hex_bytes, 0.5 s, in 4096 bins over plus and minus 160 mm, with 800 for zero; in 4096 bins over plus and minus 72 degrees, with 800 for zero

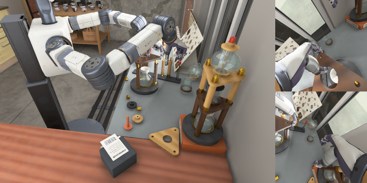R 178 396 771, 0 100 0, 80 0 60, 74, tips 15 2 124, 23 91 126, 7 91 126, -10 40 66, -21 39 59. L 107 475 972, 0 100 0, -99 0 11, 55, tips 17 -11 124, 24 -81 125, 7 -81 125, -10 -43 56, -22 -42 51. Base. Camera 710, 0 61 79, 100 0 0

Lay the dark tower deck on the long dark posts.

8008008008008008003AC8008008008008008008008008008008008008008008007F27FB88D7D98118019607EC805803800800800800800800800800800800800800800800800
